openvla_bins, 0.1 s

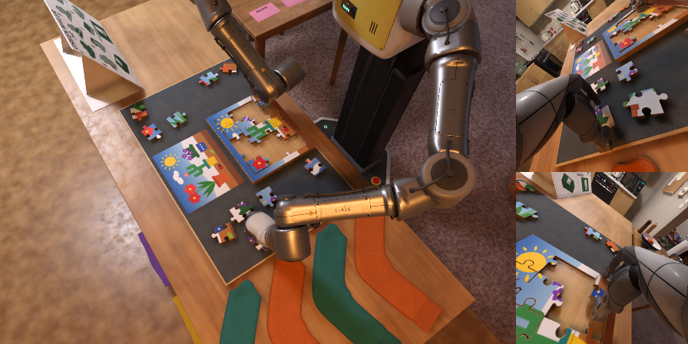R 2 -245 1296, -6 51 86, -53 -74 40, 26, tips 15 21 122, 17 78 124, 7 48 68, -11 46 61. L 13 177 1076, -1 48 87, 69 64 -35, 30, tips 14 -19 122, 16 -82 123, 7 -47 80, -11 -44 71. Base. Camera 1896, 0 -49 -87

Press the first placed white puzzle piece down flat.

128 128 128 128 128 128 25 128 128 128 128 128 128 128 128 128 128 128 128 128 128 128 128 128 128 74 128 128 128 128 128 128 128 128 128 128 128 128 128 128 128
